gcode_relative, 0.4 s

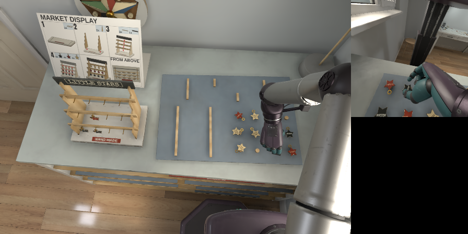R 409 -114 54, -10 -42 -90, -98 19 1, 13, tips 15 27 124, 15 67 125, 6 43 74, -9 40 66, -21 39 59. Base. Camera 122 230 988, 38 7 -92, 9 -100 -4

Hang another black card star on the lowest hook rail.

G91 G1 X-0.5 Y0.4 Z-5.9 A0.0 B0.0 C0.0 S12.9
